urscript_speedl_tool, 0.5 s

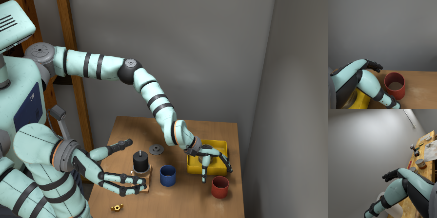R -61 503 494, 95 7 30, 29 13 -95, 81, tips 13 -10 103, 18 89 104, 3 90 105. L 165 904 828, 24 86 -45, -88 0 -48, 81, tips 13 10 103, 20 -89 104, 6 -89 106. Base. Camera 965, 0 61 79, 100 1 0

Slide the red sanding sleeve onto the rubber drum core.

speedl(in_tool([0.000, 0.001, 0.000, 0.00, 0.00, 0.00]), a=5) # right
rq_move(0) # right
set_thumb([0.000, 0.000, 0.000]) # right
set_index([0.000, 0.000, 0.000]) # right
set_middle([0.000, 0.000, 0.000]) # right
speedl(in_tool([0.010, 0.002, 0.067, 0.00, 0.00, 0.00]), a=5) # left
rq_move(57) # left
set_thumb([0.001, -0.021, 0.000]) # left
set_index([0.000, 0.019, 0.001]) # left
set_middle([0.000, 0.022, -0.002]) # left
set_base([0.000, 0.000, 0.000])
